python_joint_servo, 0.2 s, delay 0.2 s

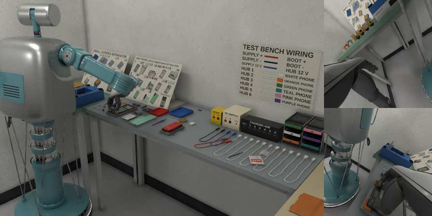R joints -5 71 -11 115 102 -66 -55, 284 -303 828, -27 7 -96, 26 96 0, 5, tips 17 32 106, 18 61 108, 6 43 74. L joints -66 -9 23 128 60 -29 -56, 80 305 720, 0 0 -100, -100 -1 0, 96, tips 15 12 123, 21 -106 124, 4 -106 125. Torso joints 296. Base. Camera -1222 -1401 1543, 83 42 -36, 45 -89 -1
right.servo_j([-0.084, 1.238, -0.197, 2.003, 1.788, -1.144, -0.960])
right.gripper.move(0.005)
right.move_thumb(0.017, 0.032, 0.106)
right.move_index(0.018, 0.061, 0.108)
right.move_middle(0.006, 0.043, 0.074)
left.servo_j([-1.156, -0.163, 0.407, 2.243, 1.040, -0.506, -0.972])
left.gripper.move(0.096)
left.move_thumb(0.015, 0.012, 0.123)
left.move_index(0.021, -0.106, 0.124)
left.move_middle(0.004, -0.106, 0.125)
torso.move(0.296)
base.move(0.000, 0.000, 0.000)

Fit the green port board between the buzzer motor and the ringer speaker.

right.servo_j([-0.068, 1.208, -0.224, 1.978, 1.763, -1.147, -0.975])
right.move_index(0.018, 0.062, 0.108)
